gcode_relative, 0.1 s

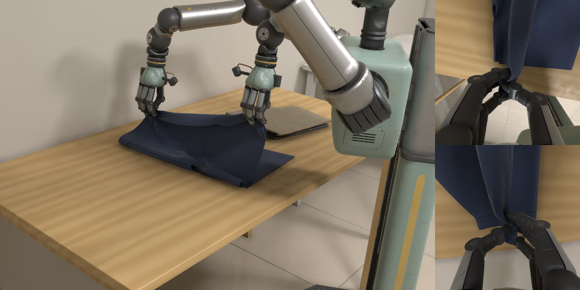R 697 -120 103, 6 12 -99, 43 89 14, 1, tips 0 -2 140, 23 4 144, 0 16 148, -23 2 143. L 337 63 187, 6 13 -99, -43 -89 -14, 0, tips 0 -1 140, 23 0 143, 0 -18 148, -23 4 140. Base. Camera 188 1521 721, 16 -91 -39, -98 -19 6

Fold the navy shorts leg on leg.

T1 G91 G1 X2.7 Y6.2 Z-0.2 A0.0 B0.0 C0.0 S0.0
T2 G91 G1 X-0.4 Y0.3 Z0.1
M100 (base) -2.9 -6.5 0.0
